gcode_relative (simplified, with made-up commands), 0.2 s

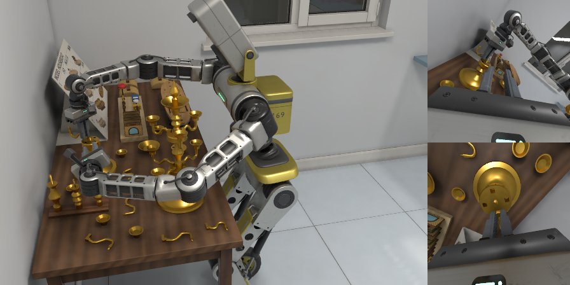R 605 -193 934, 0 0 -100, 73 68 0, 9. L 575 58 1011, 0 -100 0, -90 0 43, 24. Base. Camera 484 1371 1743, -21 -84 -50, -97 25 -1

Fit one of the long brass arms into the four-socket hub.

T1 G91 G1 X0.0 Y0.0 Z-0.4 A0.0 B0.0 C-0.3 S0.0
T2 G91 G1 X0.4 Y-0.1 Z0.1
